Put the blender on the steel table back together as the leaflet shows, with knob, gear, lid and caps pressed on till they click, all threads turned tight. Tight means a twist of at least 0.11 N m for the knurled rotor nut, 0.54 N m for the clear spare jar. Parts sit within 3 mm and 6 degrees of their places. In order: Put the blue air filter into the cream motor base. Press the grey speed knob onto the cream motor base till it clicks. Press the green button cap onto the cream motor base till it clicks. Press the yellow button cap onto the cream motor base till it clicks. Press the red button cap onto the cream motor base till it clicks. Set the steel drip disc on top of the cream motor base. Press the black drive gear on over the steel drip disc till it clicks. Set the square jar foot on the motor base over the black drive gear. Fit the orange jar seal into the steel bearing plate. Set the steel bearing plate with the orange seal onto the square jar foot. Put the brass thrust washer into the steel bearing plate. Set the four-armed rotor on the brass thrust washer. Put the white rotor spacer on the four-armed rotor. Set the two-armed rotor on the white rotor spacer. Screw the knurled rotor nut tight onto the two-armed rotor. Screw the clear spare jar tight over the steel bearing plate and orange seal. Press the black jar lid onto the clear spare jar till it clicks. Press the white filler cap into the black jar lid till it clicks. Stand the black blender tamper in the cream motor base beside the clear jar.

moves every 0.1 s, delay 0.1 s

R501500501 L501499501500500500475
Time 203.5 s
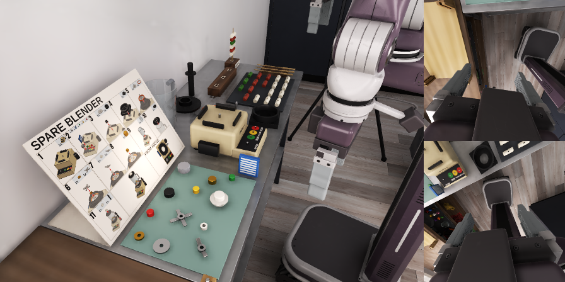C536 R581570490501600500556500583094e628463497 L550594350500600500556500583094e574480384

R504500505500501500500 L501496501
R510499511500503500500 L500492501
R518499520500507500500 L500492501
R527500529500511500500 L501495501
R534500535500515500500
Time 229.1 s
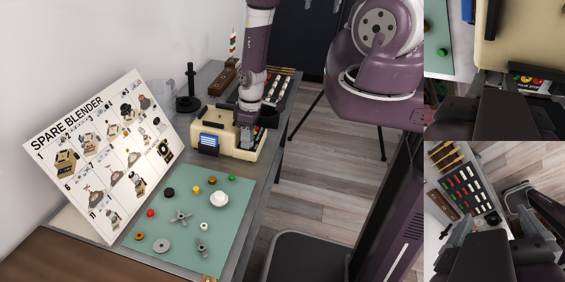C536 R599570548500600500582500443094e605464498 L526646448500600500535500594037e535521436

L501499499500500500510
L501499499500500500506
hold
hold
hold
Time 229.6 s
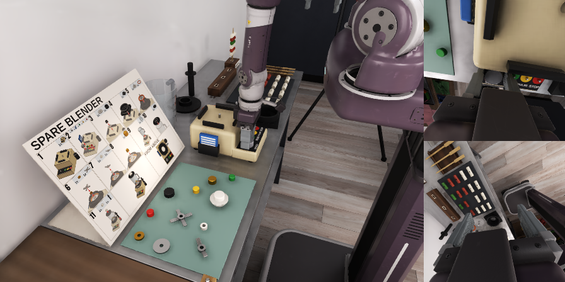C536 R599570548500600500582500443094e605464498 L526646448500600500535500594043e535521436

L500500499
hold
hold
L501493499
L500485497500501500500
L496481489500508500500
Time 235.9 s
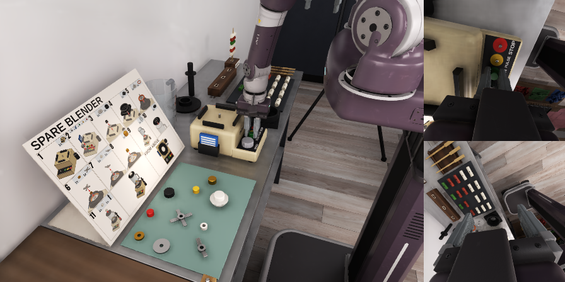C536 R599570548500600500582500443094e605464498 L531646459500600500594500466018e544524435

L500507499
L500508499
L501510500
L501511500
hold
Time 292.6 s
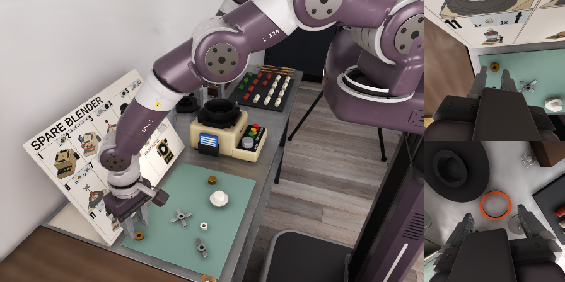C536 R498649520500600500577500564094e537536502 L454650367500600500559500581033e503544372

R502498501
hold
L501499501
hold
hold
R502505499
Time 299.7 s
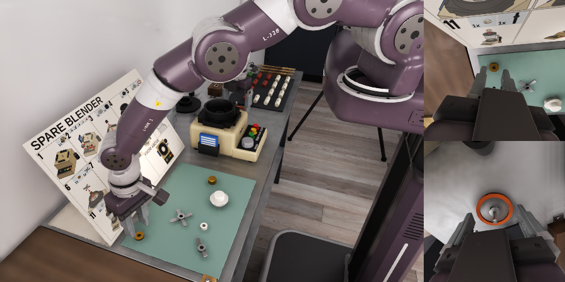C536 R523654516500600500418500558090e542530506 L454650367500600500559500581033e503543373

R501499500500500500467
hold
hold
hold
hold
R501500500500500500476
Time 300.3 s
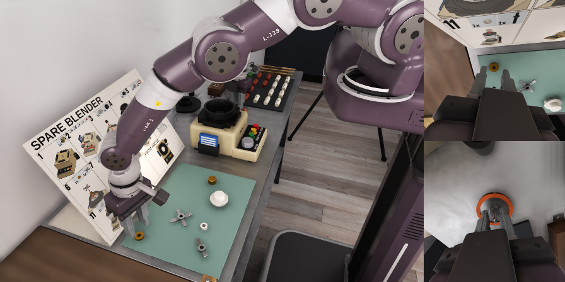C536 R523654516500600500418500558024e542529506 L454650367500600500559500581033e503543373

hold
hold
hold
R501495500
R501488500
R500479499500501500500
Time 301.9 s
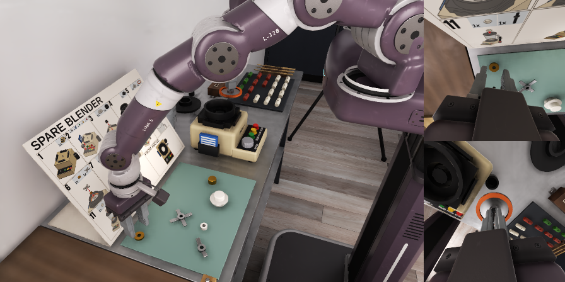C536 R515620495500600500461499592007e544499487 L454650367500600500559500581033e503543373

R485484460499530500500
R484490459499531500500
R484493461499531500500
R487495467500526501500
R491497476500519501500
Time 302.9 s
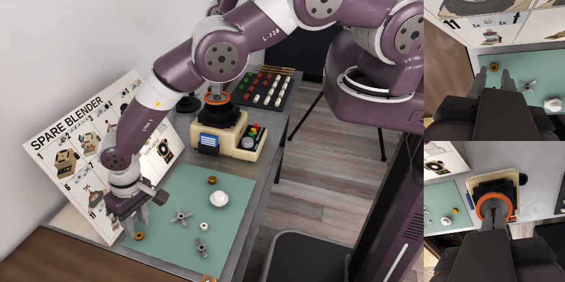C536 R504612467500600500535500594007e542496468 L454650367500600500559500581033e503543373

R505505501500500501500
R508512501
R507514502500500501500
R505512501
R503510501
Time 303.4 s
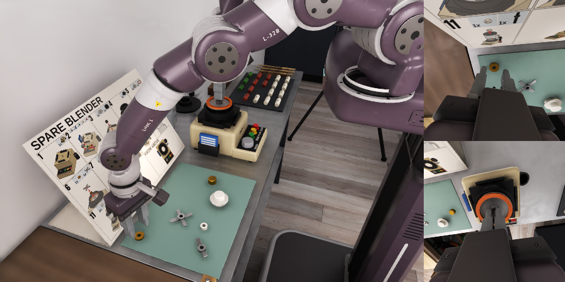C536 R506617467499600500535500594007e541498468 L454650367500600500559500581033e503543373

R501508500
R501504500
hold
hold
hold
R501503501
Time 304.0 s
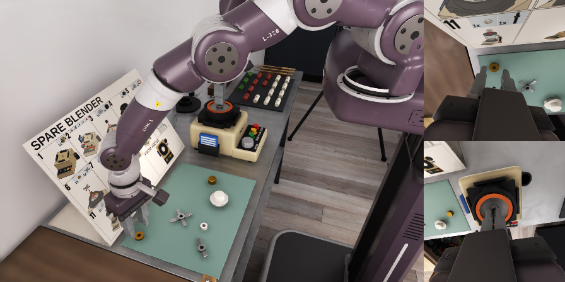C536 R506620467499600500535500594007e540501468 L454650367500600500559500581033e503543373

R501508501
R501508501
R501504500
R502501500
hold
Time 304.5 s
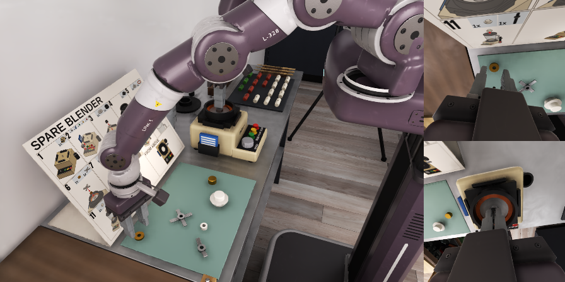C536 R506624467499600500535500594007e539504468 L454650367500600500559500581033e503543373

hold
R501499500
R500499500500500500515
hold
hold
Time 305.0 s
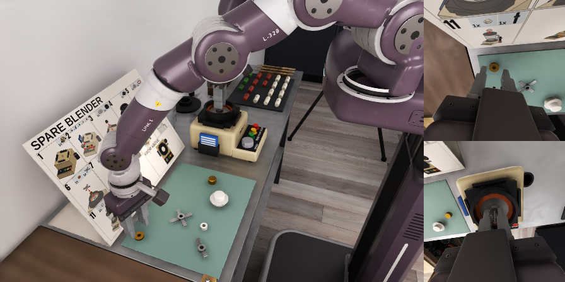C536 R506624467500600500535500594016e539504468 L454650367500600500559500581033e503543373

hold
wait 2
L501506500
L501514500
L502517500
L502514500
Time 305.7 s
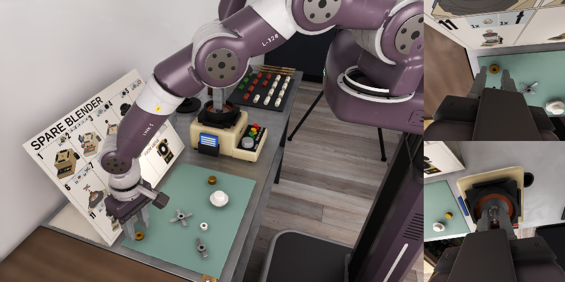C536 R506624467499600500535500594022e539504468 L454653367500600500559500581033e503547373

L502508501
R502499501
hold
hold
L501498500500500500467
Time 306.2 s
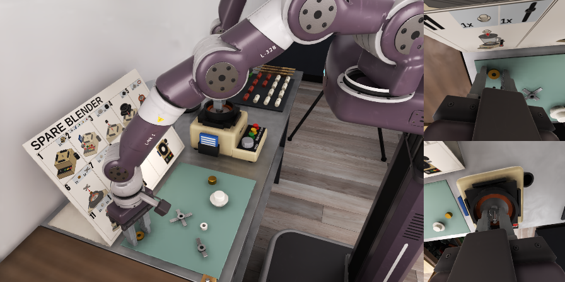C536 R506624467499600500535500594022e539504468 L454658367500600500559500581033e503551373

hold
hold
hold
R501498501 L501497501
R501491500 L502491503
R503482501 L504483507
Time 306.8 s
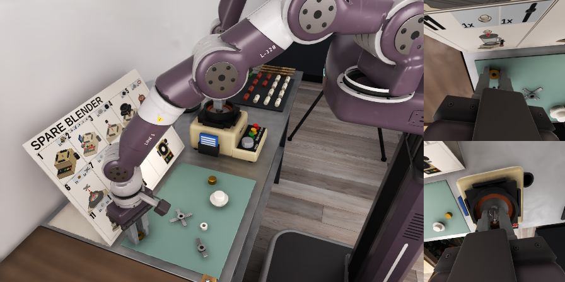C536 R506624467499600500535500594022e539504468 L454657367501600500559500581022e503551373

R509475507500502501500 L511479519500499500500
R516472514500504500500 L518477532500498500500
R527476524499507500500 L522477541
R537483532499510500500 L524478545500499500500
R541487535500512499500 L525478546
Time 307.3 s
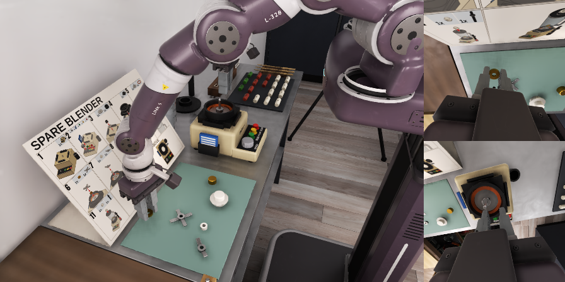C536 R512611473498600500540501592022e546492472 L460647380499600500557501582022e505536380

R541487535501513499500 L525478546
R541487535501515499500 L524479545
R542487535500516499500 L524479545
R541487536500517499500 L524479546
R542487536500518499500 L524478546
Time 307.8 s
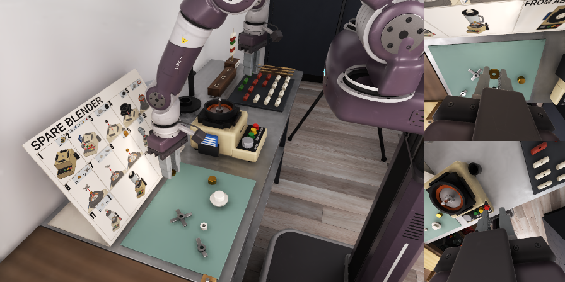C536 R531605490499600500560501580022e559482484 L471637402499600499556501583022e512521396

R542487536501520499500 L524479546501501499500
R542487536501521499500 L524479546501502499500
R541487535500522499500 L524478545e520487524
R541487535500522499500 L524478545500501499500
R541487536501522499500 L524479545500501499500
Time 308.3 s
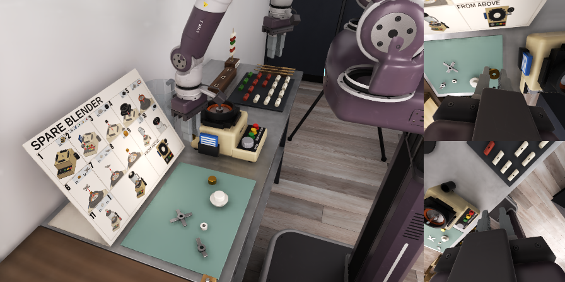C536 R556597511499600499586501550022e575475496 L485624430499600500558501582022e522511410

R542487535501523499500 L523479545
R542487535501523499500 L523479545501501499500
R542486535501523499500 L523479545
R541486535501522499500 L522481543
R541487534500520499500 L520484539500500500500
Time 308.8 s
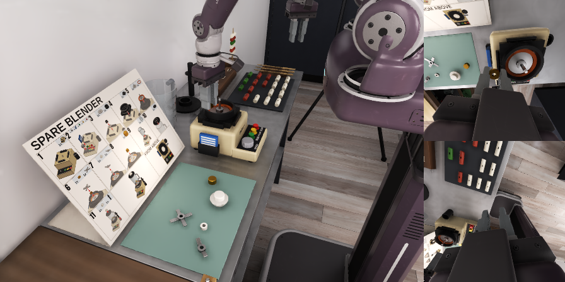C536 R577591530499600500599502510022e592471502 L498613454500600500559500581022e532505422

R539487533500518498500 L515488529
R535488529500516498500 L510492518
R526491521501511499500 L505496508
R518494513501507499500
R509496506
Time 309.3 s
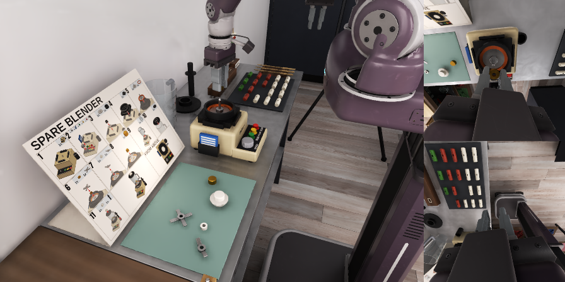C536 R596585546499600499598501480022e603470507 L505608468500600500559500581022e537504428

R503498502
hold
hold
hold
hold
R500499497 L500499498
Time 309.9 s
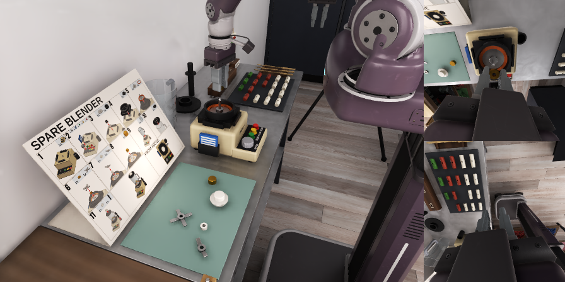C536 R598584548500600500597500477022e603470507 L505608468500600500559500581022e537504428

L500499497
hold
hold
hold
L501505499
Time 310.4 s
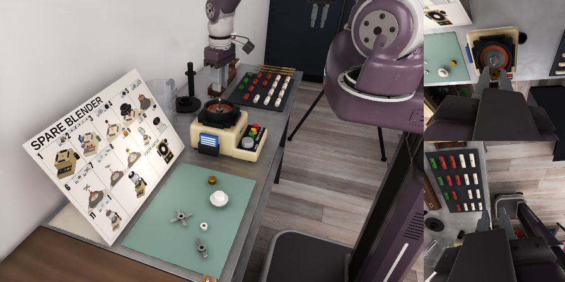C536 R598584548500600500597500477022e603470507 L504608468500600500559500581022e537504428

L501511498
L500514498
L500514498
L501511498
L501508499
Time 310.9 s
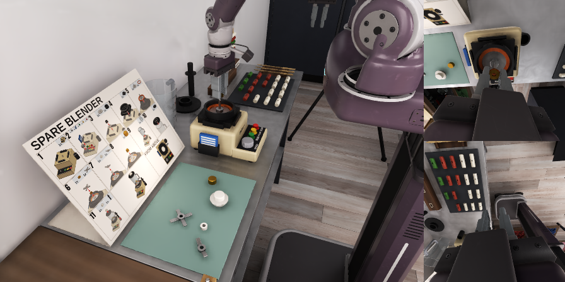C536 R598584548500600500597500477022e603470507 L504615468500600500559500581022e536508429

R501498498 L500506499
L500505499
L501504499
L501503499
hold
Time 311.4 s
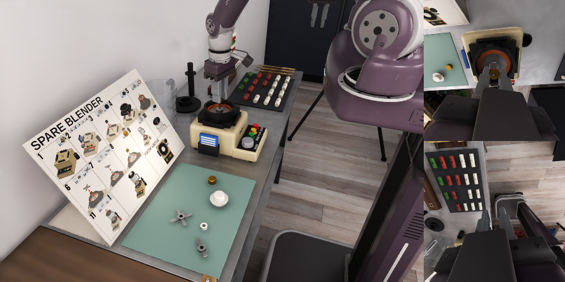C536 R598584548500600500597500477022e603470507 L504618468500600500559500581022e535511430

L501500498
hold
hold
L500505499
L500510499
L500512499
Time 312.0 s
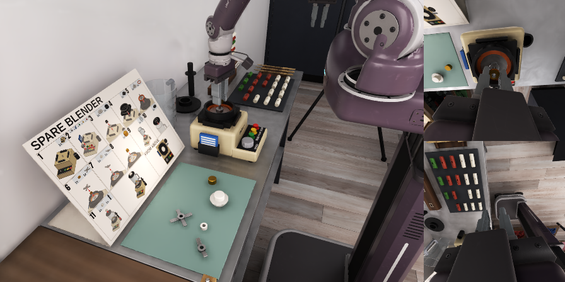C536 R598584548500600500597500477022e603470507 L504620468500600500559500581022e535512430

L501511499
L501509499
L501505499
L500502499
hold
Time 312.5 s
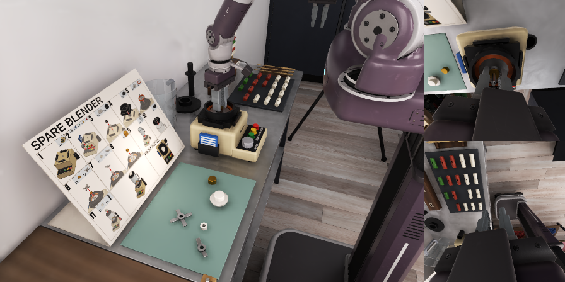C536 R598584548500600500597500477022e603470507 L504625468500600500559500581022e534516432

hold
hold
L501499498
L501499499500500500510
L501499499500500500508
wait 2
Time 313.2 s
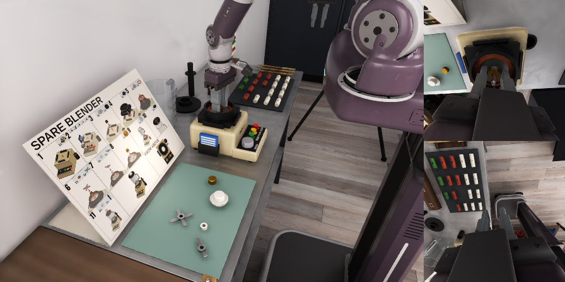C536 R598584548500600500597500477022e603470507 L505625468500600500559500581030e534516432

hold
hold
L500490499
L500480498
L499472494
L496469487
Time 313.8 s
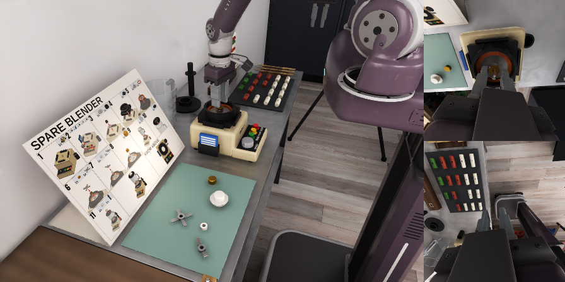C536 R598584548500600500597500477022e603470507 L504620467500600500559500581030e535513431

L490479470500502500500
L485494454500503500500
L482506448500503500500
Re500500502 L482512448500502500524e487503474
L483513451499502500500
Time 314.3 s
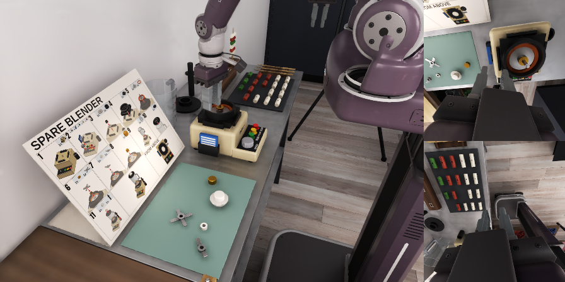C536 R598584547500600500597500477022e603470507 L497615447500600501562500578030e532503420

L485512456
L489510466
R501499499 L493507477500500500500
L497503488
hold
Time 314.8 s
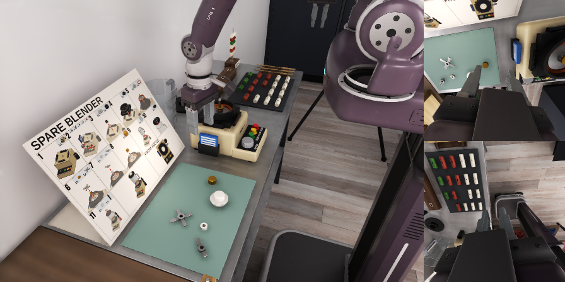C536 R598584548500600500597500477022e603470507 L491620430500600501563499578054e526506409

hold
L500499499
hold
hold
B502498504
B507490517
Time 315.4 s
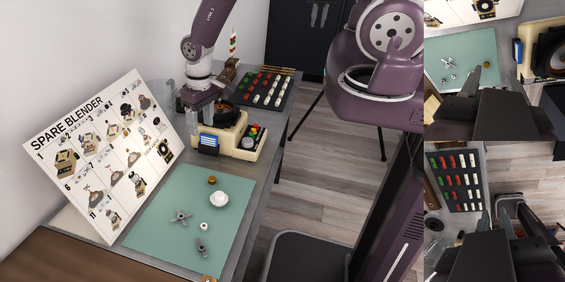C536 R598584548500600500597500477022e603470507 L491620429500600500563500577054e525506409

B515480534
B523471549
B528465559
B530462564
B530462564
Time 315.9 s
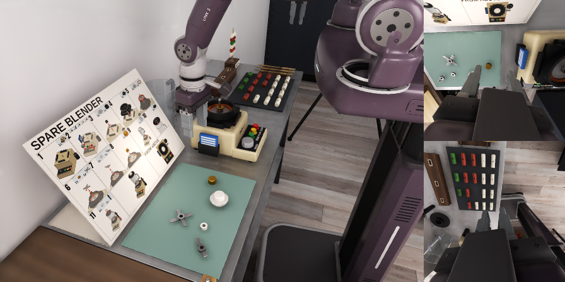C536 R575584559500600500600500491022e586470520 L486620427500600500552500586054e523506412

B528466559
B523472548
B515481533
B507491516
hold
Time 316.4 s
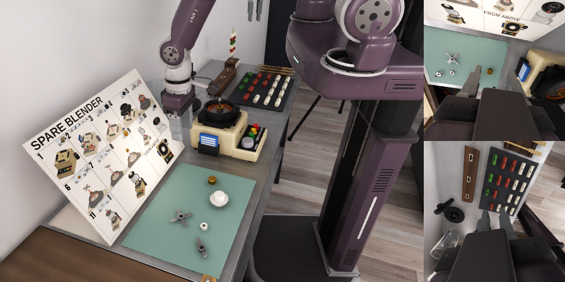C536 R539584571500600500599500511022e559470534 L478620424500600500534500594054e518506416

hold
hold
hold
hold
hold
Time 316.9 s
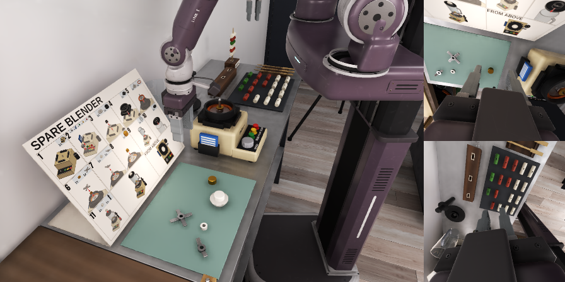C536 R539584570500600500599500511022e558470535 L479620423500600500533500594054e518506416

hold
hold
hold
L501504493
L500510485
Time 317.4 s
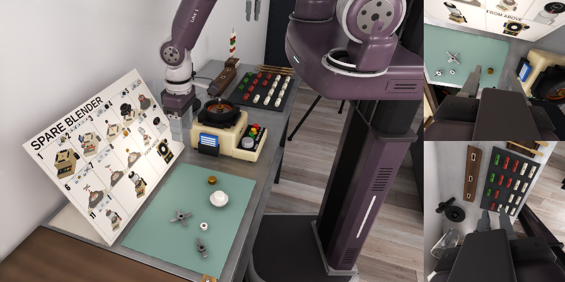C536 R539584571500600500599500511022e558470535 L478620423500600500533500594054e518506416

L501518474
L501524465
L501528460
L501529457
L501530456
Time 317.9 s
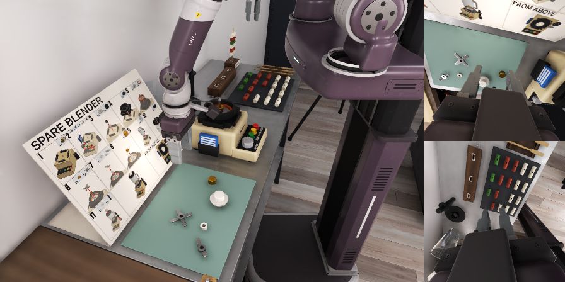C536 R539584571500600500599500511022e558470535 L478631408500600501533499594054e514514407

L501530456
L501528459
L501525463
L501519472499501501500
L501512482
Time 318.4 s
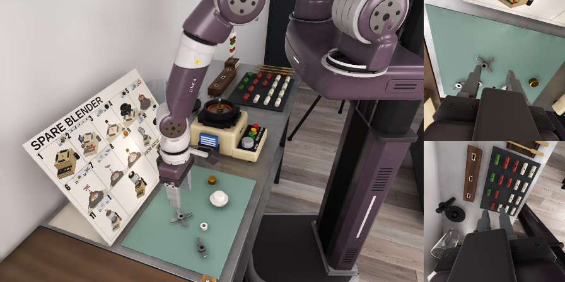C536 R539584570500600500599500511022e558470535 L478647386501600501533499594054e511528393

L500504491
hold
hold
L501500500
L501501500
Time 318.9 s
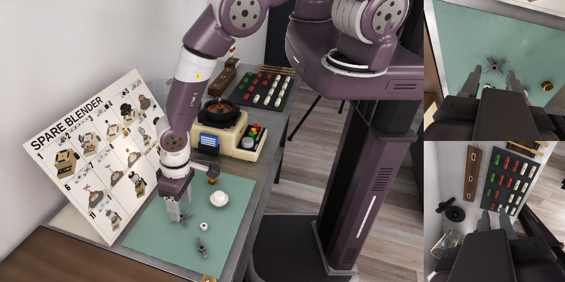C536 R539584571500600500599500511022e558470535 L478650381500600500534500594054e510531390

L500507500500499500500
L500514500
L501517500500499500500
L501515500
L501508500
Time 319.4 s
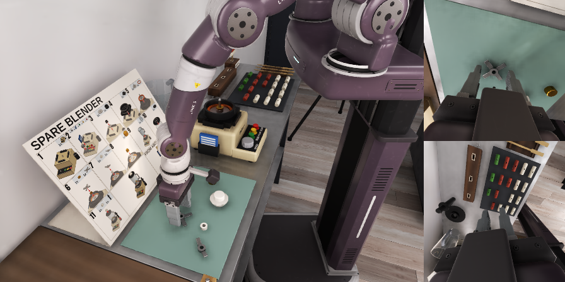C536 R539584570500600500599500511022e558470535 L478655382500600500533500594054e510536390

hold
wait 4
L501500500
hold
hold
L500499500
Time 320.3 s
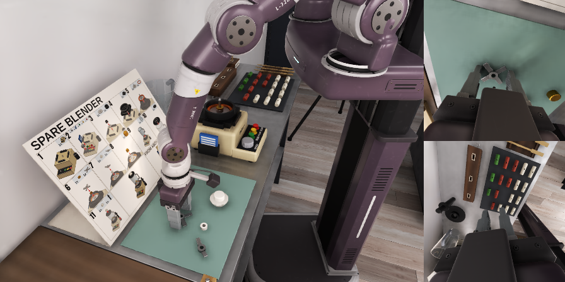C536 R539584570500600500599500511022e558470535 L478658382500600500533500595054e509538390

hold
hold
L501499499500500500460
L501499499500500500460
L501500500500500500460
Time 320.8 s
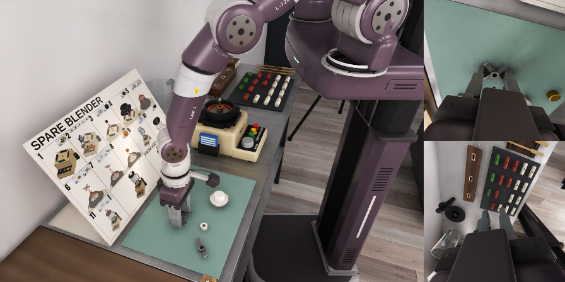C536 R539584570500600500599500511022e558470535 L478658382500600500533500595040e509538390

L501500500500500500490
L501495501500500500490
L502487503500500500490
L505479512500501500500
L509475527501502500500
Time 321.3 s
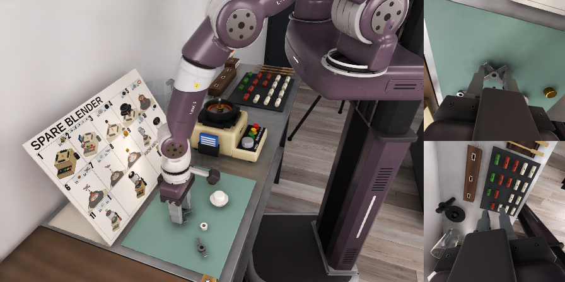C536 R539584570500600500599500511022e558470535 L479654383500600500533500595040e510536390

L513473539501503500500
L514472545500505500500
L515473547500506499500
L515473547501505499500
L515473547501506499500
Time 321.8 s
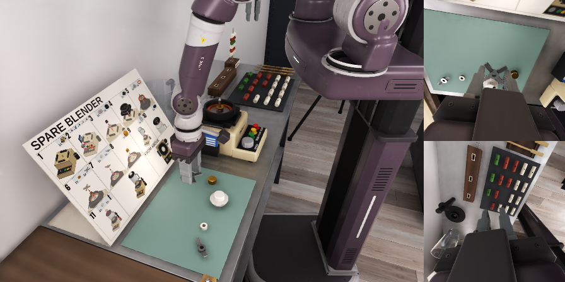C536 R539584571500600500599500511022e558470535 L485640406500600499540501592040e513520404

L516473547501507499500
L516473547501507500500e520478529
L515472547501507500500
L515472547501507499500
L515473547501507499500
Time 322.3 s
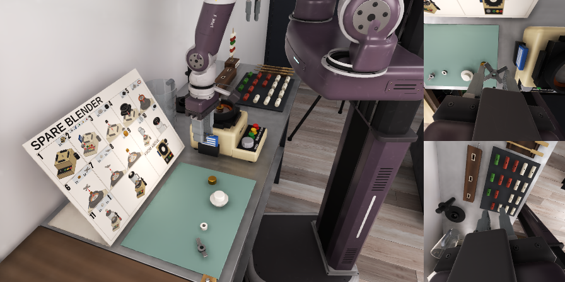C536 R539584571500600500599500511022e558470535 L493625431499600499551501586040e523507421

L515474547501507499500
L515474548501507499500
L515477547501506499500
L515483546501506499500
L513488539501505500500
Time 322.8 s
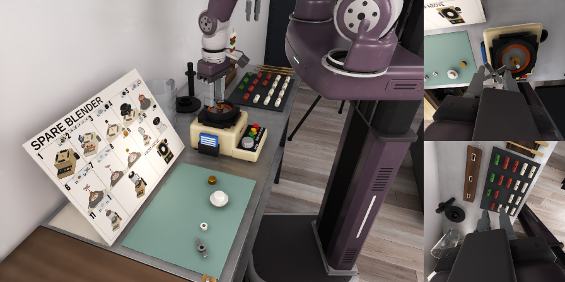C536 R539584571500600500599500511022e558470535 L501612457500600499561501579040e533498434

L509493528501503500500
L505496516
L502498506
hold
hold
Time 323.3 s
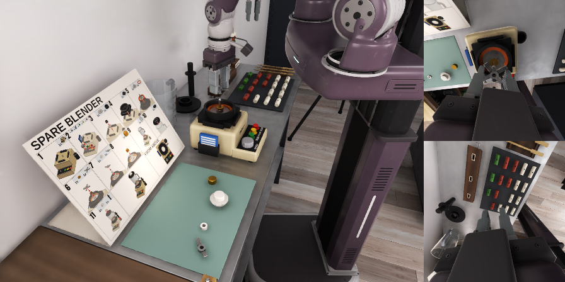C536 R539584571500600500599500511022e558470534 L504609468500600500564500577040e536497440

hold
L502507498
L502514497
L502515498
L501512498
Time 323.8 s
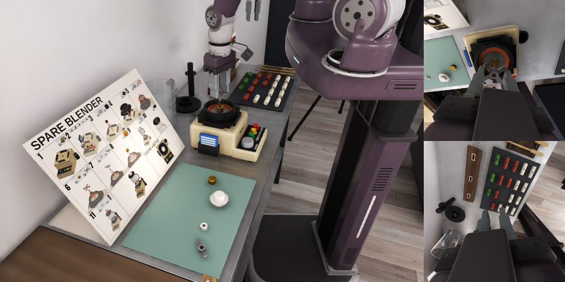C536 R539584571500600500599500511022e558470534 L504613468500600500564500577040e535499441

L501508498
L501506499
L501506499
L501505499
L501502499
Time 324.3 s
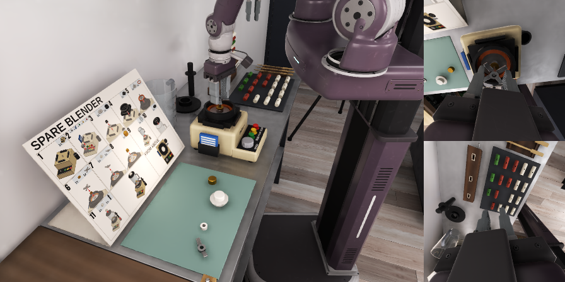C536 R539584571500600500599500511022e558470534 L505618468500600500564500577040e534502442

hold
hold
L501504499
L500509499
L500510499
L501509499
